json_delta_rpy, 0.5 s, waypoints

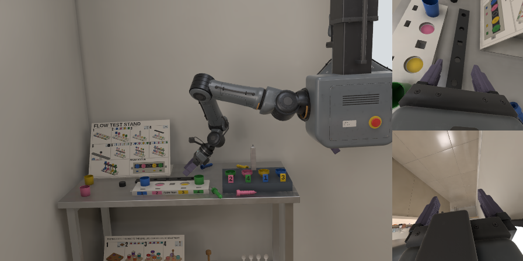R 214 -22 146, -11 -57 -81, 98 -18 0, 94. L 298 657 51, 5 71 -70, 100 -7 0, 70. Camera -1440 618 606, 98 -1 -20, -2 -100 -5

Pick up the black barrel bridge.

{"right": {"position": {"x": 0.1, "y": 0.0, "z": 0.0}}, "left": {"position": {"x": 1.4, "y": 15.6, "z": -31.9}, "rotation": {"roll": 0.0, "pitch": 0.0, "yaw": -0.1}}}
